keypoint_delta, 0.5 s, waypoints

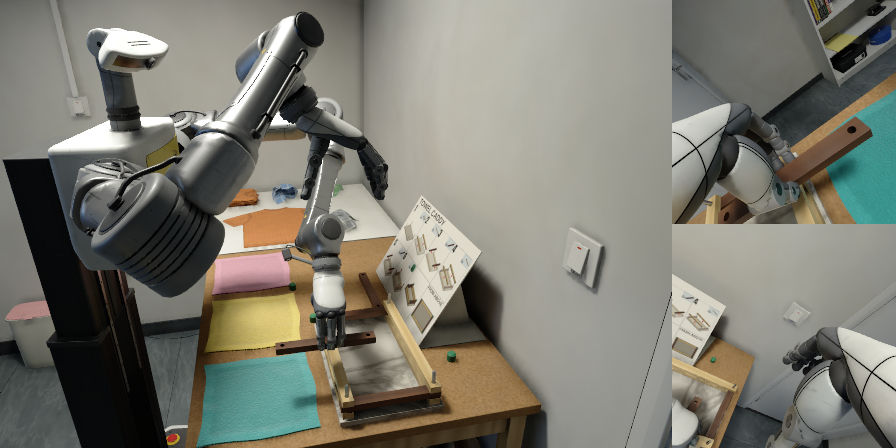R 3 256 751, 0 100 0, 100 0 4, 104, tips 9 -10 133, 25 112 135, 7 113 135, -11 113 131. L -40 626 835, -2 100 -1, -15 1 99, 20, tips 16 -32 134, 25 -68 136, 6 -68 135, -11 -68 131. Base. Camera 771, -1 39 92, 100 2 0

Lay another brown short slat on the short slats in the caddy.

R500500500500501500500500500 L586497455503501486498501515t500495499i500503499m500503499r500502500
